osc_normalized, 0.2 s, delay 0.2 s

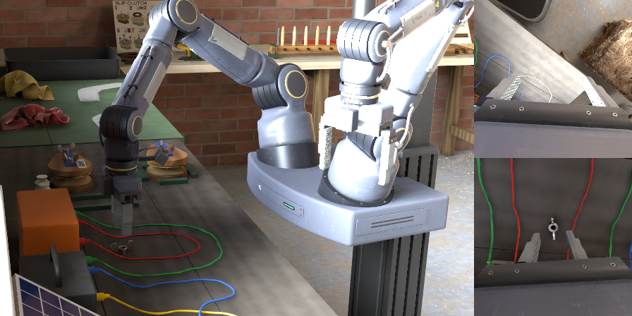R 534 -33 63, 0 0 -100, -2 100 0, 44. L 260 402 286, 0 0 -100, -39 92 0, 110. Base. Camera 1042 1470 695, -44 -85 -29, -89 45 3

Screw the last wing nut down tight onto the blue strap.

[-0.001, 0.002, -0.076, 0.000, 0.000, 0.000, 0.19, 0.000, 0.000, 0.000, 0.000, 0.000, 0.000, -1.00, 0.000, 0.000, 0.000]
